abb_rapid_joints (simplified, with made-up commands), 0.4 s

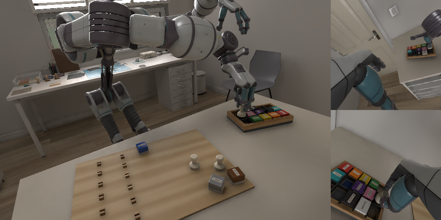R joints 125 9 -107 88 60 -89 114, 804 101 84, 4 -2 -100, 84 -54 4, 7, tips 21 38 153, 24 75 155, 9 56 81. L joints 85 89 -31 128 82 -82 39, 564 423 324, 0 0 -100, -100 0 0, 119, tips 22 14 152, 30 -130 154, 6 -130 154. Torso joints 422. Camera 1090 -558 425, -67 59 -44, 70 71 -10
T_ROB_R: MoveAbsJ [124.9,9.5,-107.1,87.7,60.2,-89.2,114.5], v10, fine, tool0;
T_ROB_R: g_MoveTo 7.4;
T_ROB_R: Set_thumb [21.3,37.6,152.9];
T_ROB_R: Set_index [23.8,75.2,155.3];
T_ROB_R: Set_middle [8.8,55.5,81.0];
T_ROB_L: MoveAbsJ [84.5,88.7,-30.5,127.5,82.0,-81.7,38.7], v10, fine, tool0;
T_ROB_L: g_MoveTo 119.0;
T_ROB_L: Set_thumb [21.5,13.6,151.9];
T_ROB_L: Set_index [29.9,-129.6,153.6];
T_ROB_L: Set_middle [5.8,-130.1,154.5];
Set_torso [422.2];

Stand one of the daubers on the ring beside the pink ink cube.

T_ROB_R: MoveAbsJ [124.1,9.4,-107.4,87.5,59.4,-88.9,114.8], v30, fine, tool0;
T_ROB_R: g_MoveTo 0.0;
T_ROB_R: Set_thumb [22.5,43.7,152.2];
T_ROB_R: Set_index [24.0,69.2,152.9];
T_ROB_R: Set_middle [8.8,55.5,80.8];
